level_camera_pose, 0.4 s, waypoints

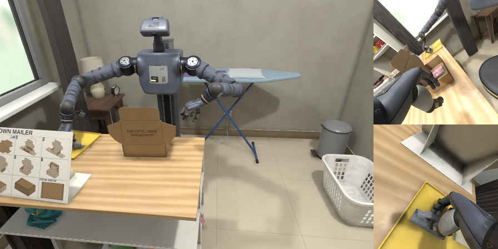R -680 718 1137, 6 98 20, -28 21 -94, 16, tips 15 28 123, 23 59 125, 6 59 125, -10 40 64, -21 40 58. L -1 573 1140, -17 98 1, 98 17 -7, 26, tips 15 -26 124, 23 -67 125, 6 -67 125, -10 -40 66, -21 -39 60. Base. Camera 745, -2 47 88, 100 3 0
R330679534506598520472521406016t500500500i500500500m500500500r500500500l500500500 L500643535483598501598517493026t500500500i500500500m500500500r500500500l500500500 B500500500

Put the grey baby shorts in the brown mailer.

R330679534506598520472521406000t503528490i497483493m499484492r500500496l501500497 Lt500499500
